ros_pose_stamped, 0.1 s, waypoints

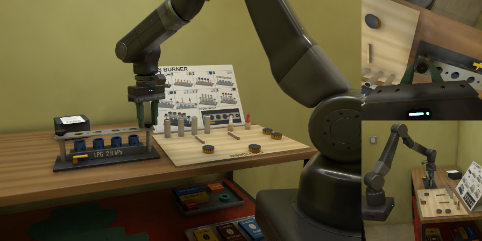R 450 392 107, 0 0 -100, -60 80 0, 39. Base. Camera -409 337 325, 97 -6 -24, -6 -100 -1
pose: {position: {x: 0.4499, y: 0.3921, z: 0.1072}, orientation: {x: 0.318, y: -0.948, z: 0.001, w: 0.000}}
gripper: {position: 0.0394}
base: {forward: 0.0000, left: 0.0000, turn_left: 0.000}

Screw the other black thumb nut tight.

pose: {position: {x: 0.4495, y: 0.3925, z: 0.1065}, orientation: {x: 0.316, y: -0.949, z: 0.001, w: 0.000}}
gripper: {position: 0.0184}
base: {forward: 0.0000, left: -0.0001, turn_left: 0.000}
